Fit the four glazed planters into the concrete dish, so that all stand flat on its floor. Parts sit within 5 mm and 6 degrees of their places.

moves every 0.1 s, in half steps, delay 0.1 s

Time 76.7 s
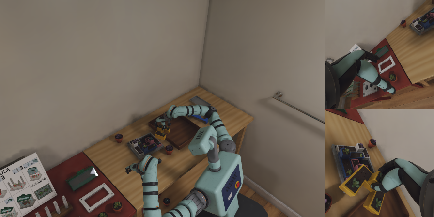C539 R503833608502600499410502544027t513519604i518559605m503559605e594807623 L474795475500600500582500443080t513510603i518411604m503410605e502796403

R438498521502536501500
R439498522502534501500
R439498522504534501500
R442506521504534501500
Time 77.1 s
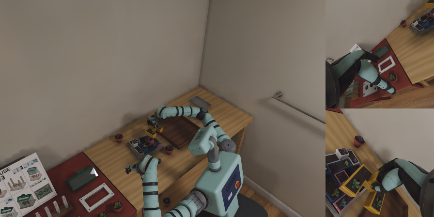C539 R488834613503600499426503567027t512520604i518559605m503559606e578806616 L473795475500600500582500443080t513510603i518411604m503410605e502796403

R449514518504532501500
R465522513504522501500
R481528509501512502500
R494518505
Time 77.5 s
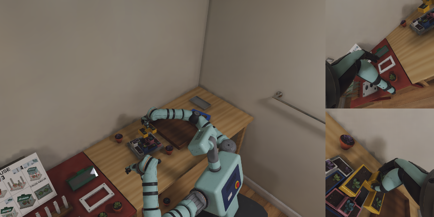C539 R478838616503600500441502581027t512520604i518559605m503559606e565806607 L473795475500600500582500443080t513510603i518411604m503410605e502796403

hold
R504496499502500501500
hold
R504498499
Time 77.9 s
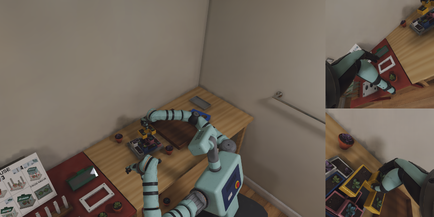C539 R477840617502600500442501581027t512520604i518559605m503559606e564808607 L474795475500600500582500443080t513510603i518411604m503410605e502796403

R504514501502502499500
R502532501504504499500
R502540501
R504538501
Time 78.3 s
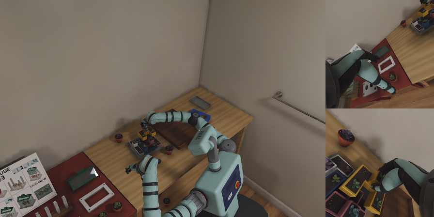C539 R477846617503600502443500582027t512520604i518559605m503559606e564810607 L473795475500600500582500443080t513510603i518411604m503410605e502796403

R504532499t502519495
R504524499
R504520499
R504522499
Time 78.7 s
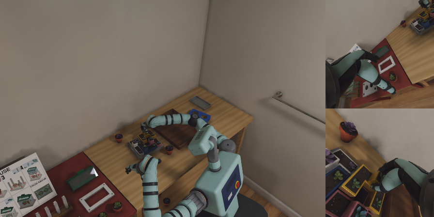C539 R477853617503600502443500582027t512520604i518559605m503559606e564814608 L473795475500600500582500443080t513510603i518411604m503410605e502796403

R504522499
R504518499
R504508501
hold
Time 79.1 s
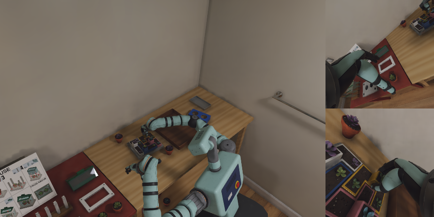C539 R477859617503600502443500582027t512520604i518559605m503559606e564817609 L473795475500600500582500443080t513510603i518411604m503410605e502796403

hold
R502496499
hold
Rt501510498i500494499m500496499
Rt501500500i500499500m500499500
Rt500499500i500501500m500501500
Rt500499500i500502500m500502500
R504498499t500499500i500502500m500502500
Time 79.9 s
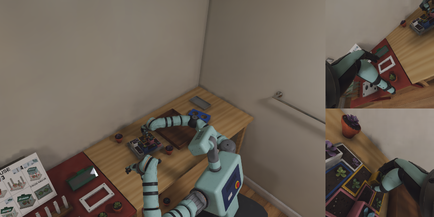C539 R477859617503600502443500582030t512517605i518560605m503560606e564817608 L474795475500600500582500443080t513510603i518411604m503410605e502796403

Rt500498500i500503500m500503500
Rt500493500i500507500m500507500
Rt500494500i500506500
Rm500504499
Rm500501499
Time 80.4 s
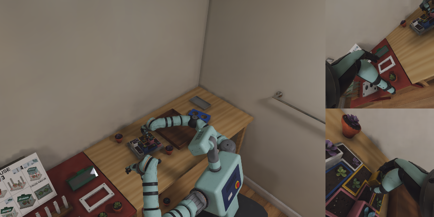C539 R477859617503600502443500582042t512512605i518567606m503567606e564817609 L473795475500600500582500443080t513510603i518411604m503410605e502796403

hold
hold
R502484501
R502464501
R504442499t500495500i500505500m500505500
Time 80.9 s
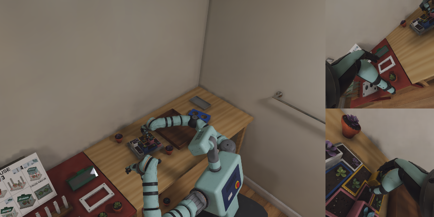C539 R477858617503600502443500582044t512511605i518568605m503568605e564817608 L473795475500600500582500443080t513510603i518411604m503410605e502796403

R507424498t500492500i500508500m500508500e495458488
R514414489e499454489
R525412478
R539424466
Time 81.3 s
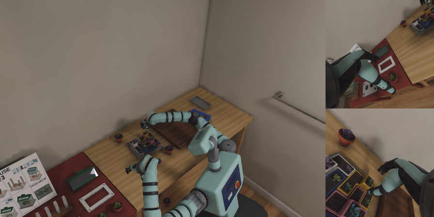C539 R478843616503600502443500582057t512505605i518575606m503575605e565808607 L474795475500600500582500443080t513510603i518411604m503410605e502796403

R552442451
R560458445
R559468446
R551478452
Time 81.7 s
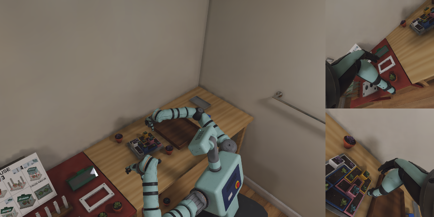C539 R488830606502600503443499582060t512503605i518576606m503576605e571799609 L474795475500600500582500443080t513510603i518411604m503410605e502796403

R538484463
R523488478
R513494491
hold
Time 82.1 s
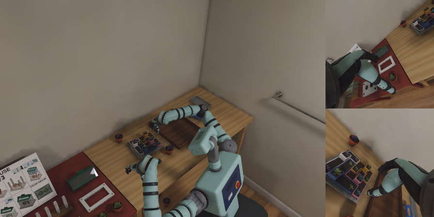C539 R496826598502600503443499582060t512503605i518576606m503576605e576794610 L474795475500600500582500443080t513510603i518411604m503410605e502796403

hold
R502498501
hold
hold
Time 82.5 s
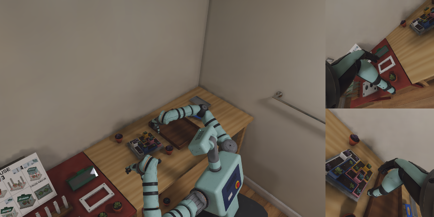C539 R496826597503600502443500582060t512503605i518576606m503576605e576794610 L474795475500600500582500443080t513510603i518411604m503410605e502796403

hold
hold
hold
hold
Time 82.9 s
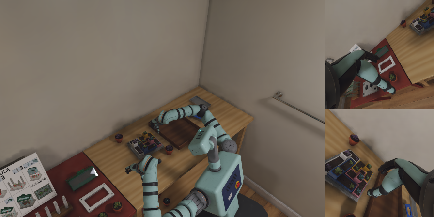C539 R496826597503600502443500582060t512503605i518576606m503576605e576794610 L474795475500600500582500443080t513510603i518411604m503410605e502796403

hold
hold
hold
hold
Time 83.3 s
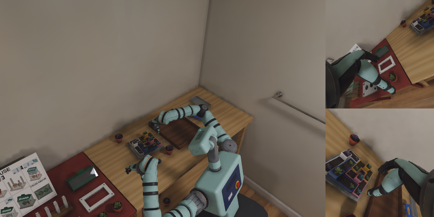C539 R496826597503600502443500582060t512503605i518576606m503576605e576794610 L474795475500600500582500443080t513510603i518411604m503410605e502796403

done
